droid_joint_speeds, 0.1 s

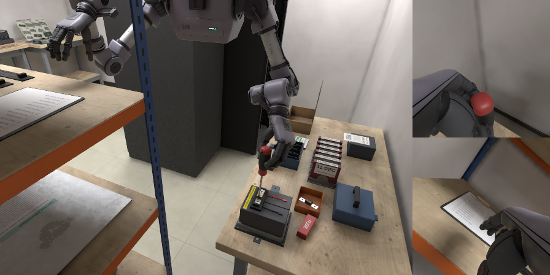R joints 38 23 123 -155 107 -170, 535 -224 543, 26 -1 -97, 97 5 26, 96, tips 15 -12 123, 26 105 124, 5 106 125, -16 106 122, -40 102 103. L joints -7 27 117 6 -68 73, 486 393 288, 36 -32 -88, -65 -76 1, 25, tips 15 -27 124, 22 -67 125, 5 -66 125, -12 -43 56, -28 -41 51. Torso joints 749. Base. Camera 1144 476 755, -79 -33 -52, -39 92 0

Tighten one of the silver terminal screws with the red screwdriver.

[-0.01, -0.02, 0.01, -0.02, 0.00, 0.00, 0.00, 0.000, 0.000, 0.000, 0.000, 0.000, 0.000, 0.000, 0.000, 0.000, 0.000, 0.000, 0.000, 0.000, 0.000, 0.000, 0.57, -1.18, -0.56, -2.11, -0.86, 1.26, 0.90, 0.000, 0.000, 0.000, 0.000, 0.000, 0.000, 0.000, 0.000, 0.000, 0.000, 0.000, 0.000, 0.000, 0.000, 0.000, 0.000, 0.000, 0.000, 0.00]
